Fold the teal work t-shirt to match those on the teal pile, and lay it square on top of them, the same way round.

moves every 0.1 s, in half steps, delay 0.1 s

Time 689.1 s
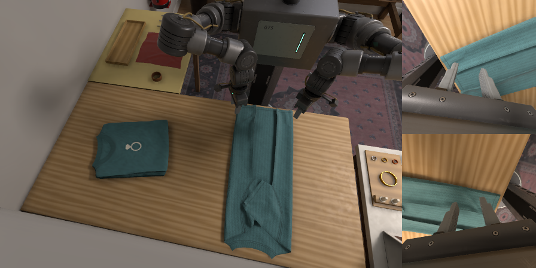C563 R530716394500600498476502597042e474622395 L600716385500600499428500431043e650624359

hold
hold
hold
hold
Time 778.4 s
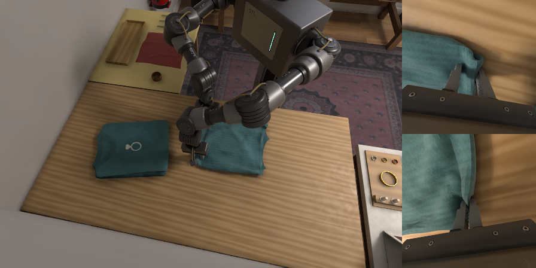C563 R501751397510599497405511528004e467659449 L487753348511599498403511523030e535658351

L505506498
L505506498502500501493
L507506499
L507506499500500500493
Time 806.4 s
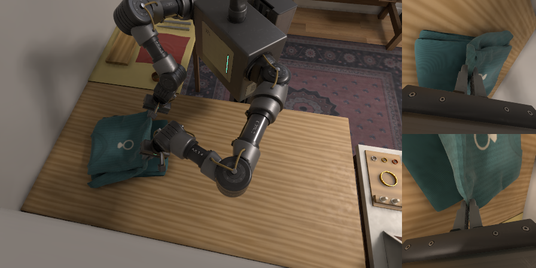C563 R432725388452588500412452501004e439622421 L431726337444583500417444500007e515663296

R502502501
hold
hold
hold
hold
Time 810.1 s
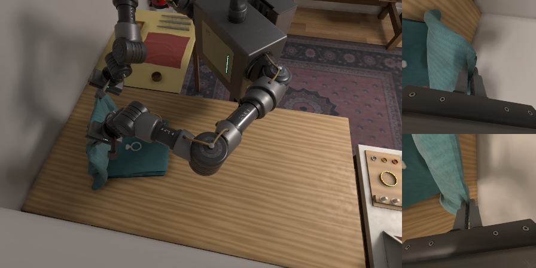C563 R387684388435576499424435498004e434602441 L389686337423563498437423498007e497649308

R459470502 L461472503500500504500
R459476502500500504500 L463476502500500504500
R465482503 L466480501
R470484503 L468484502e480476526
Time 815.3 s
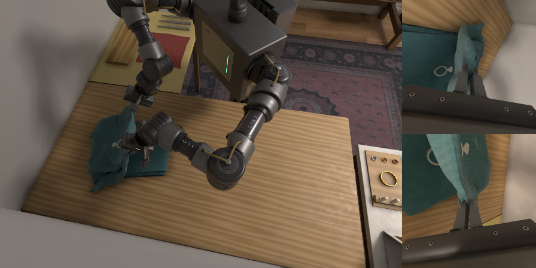C563 R416708387445583499417445498004e435612430 L417710336436577498423436498007e509655299

R529530501 L530530499499500493500
R528530503501500494500 L529528501499500493500
R527530500501500494500 L527528500501500494500
R527530500 L524528501501500494500
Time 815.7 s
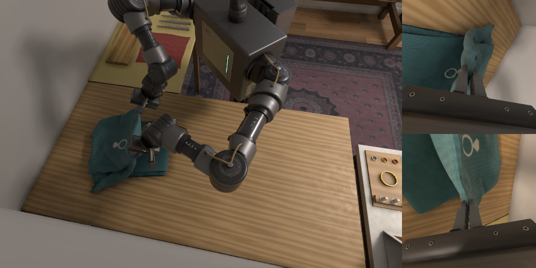C563 R421714387448586499414448498004e435615427 L423715336440580498420440498007e511657298

R524530501500498496500 L522528500501500494500
R520524501500498496500 L520526501
R517522502500500496500 L517524502500500496500
R515520501500500496500 L514520503
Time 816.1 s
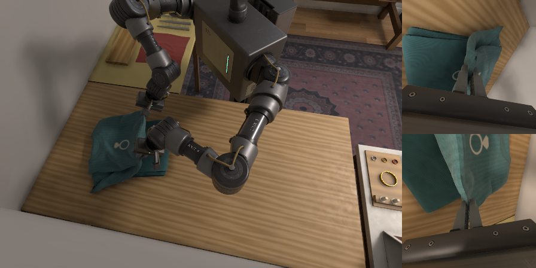C563 R426719387451587499413451497004e435618425 L427720336442582499418442498007e513659297

R513518500 L511518501499500497500
R509516500499500497500 L509516500499500497500
R506512501 L507512499
R504508502 L504508500
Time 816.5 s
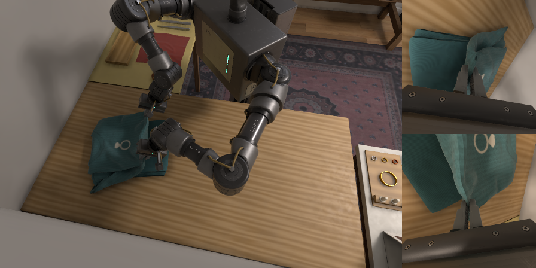C563 R428722387453588499412453498004e435621424 L429723336444583498417444498007e513661297

hold
hold
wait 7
R504506500 L504504502
R506510501 L508508502
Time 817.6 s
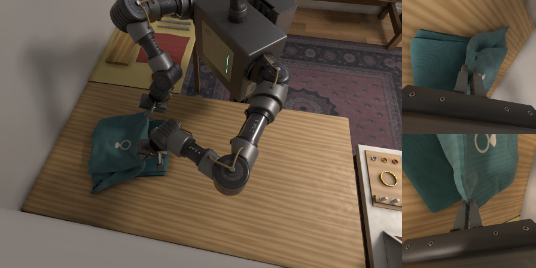C563 R429723387453588498412453498004e435621423 L429724336444583498417444498007e514661297

R511516501 L511514501501500503500
R513518500 L513518500
R518522500 L516522499501500503500
R520526501 L518526500501500503500
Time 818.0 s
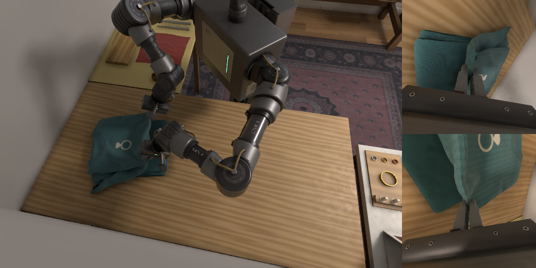C563 R430725387453588498412453498004e436623422 L431726336443582499418443498007e515663296

R521530504502500501500 L520530501500500504500
R520532501 L519530503e518512491
R520532501499500502500 L520530501500500504500e521508490
R520532501 L520530501500502504500e523516494
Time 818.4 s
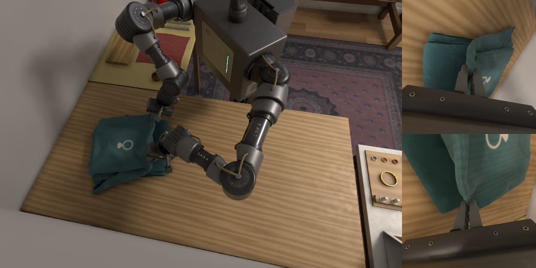C563 R435731387452588499412452498004e438627418 L435732336441581499420441498007e519668294

R519532503 L518530500500502504500e526524493
R518530500 L518530500500500504500e522520495
R518534500502500501500 L517532502
R516530499501500503500e510528485 L515530501500500504500
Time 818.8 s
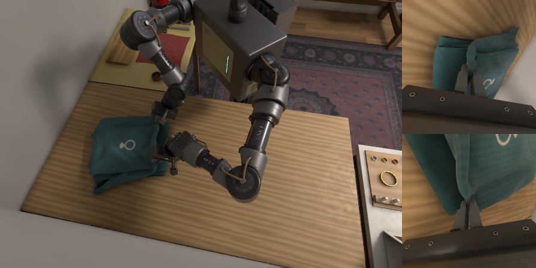C563 R438737388452587499413452498004e441632415 L439737337438578499422438498007e524672293

R515528501e503524490 L513526500
R513524502e498522495 L513524500
R510520503e495518497 L509520500499500502500
R508516502e494516499 L506518501
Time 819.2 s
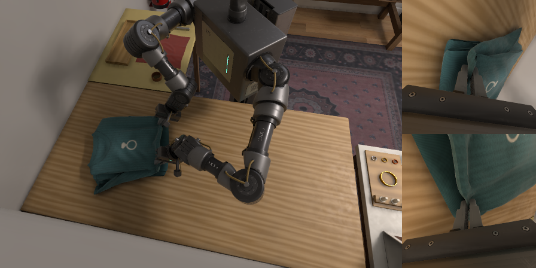C563 R441742388450587499413450498005e442638412 L441741337436577499423436498008e528677292

R504514500 L506516501
hold
hold
L503510499
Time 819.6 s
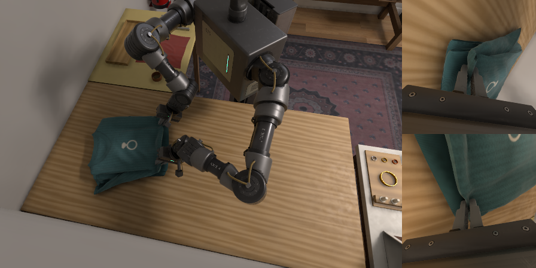C563 R441743388449586499414449498006e442641411 L441742337435576498424435498008e530679292

R503508499
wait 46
R506506501 L505508498
R509504500500498496516 L509506500501498494513
R511502501501498494500 L512504499
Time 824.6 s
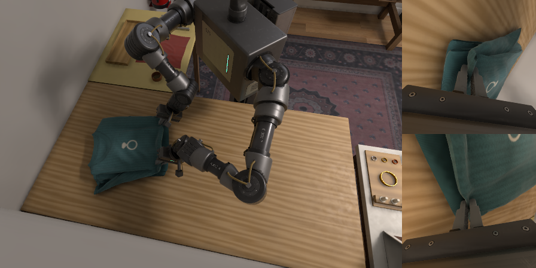C563 R442743388449586499414449498005e442641411 L442742337435576498424435498008e530678292

R509500500500500491500 L509502500
R506500501 L507502499
R504500500501500494500 L506502501
R511500501501500494500 L513502500500500496500
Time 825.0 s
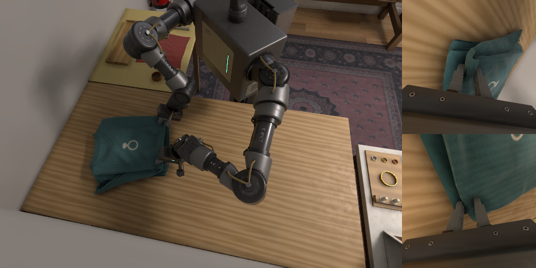C563 R443742388453588499412453497022e440640412 L443742337436577498423436497021e530677292

R518500500500500491500 L522504500
R524502501499500488500 L529504501500500496500
R529504501501500485500 L533506501501500494500
R531506500501500485500 L534508499500500491500
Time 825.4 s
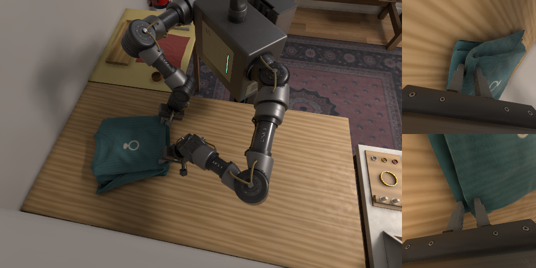C563 R447742388459591499409459497022e439640413 L448742337438579498421438497021e531676291

R531504500501500485500 L536508500500500491500
R530502502501500485500 L538506501501500489500
R531496500501500485500 L536500500501500489500
R527484500500500487500 L530486499500500487500
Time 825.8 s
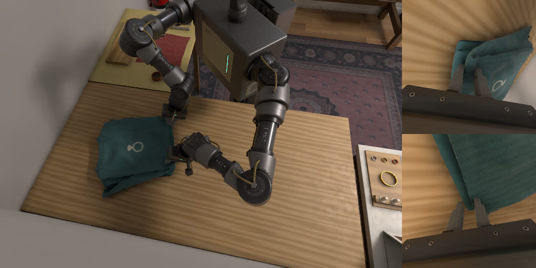C563 R453742388469595499405469497022e436640415 L455742337444583498418444497021e533674290

R518468500499500488503 L521468499500500487503
R503448499500500491500 L509448500501500485500
R490436497499500493508 L498434499500500487509
R479428496501500494500 L488426496500500487500e470414510
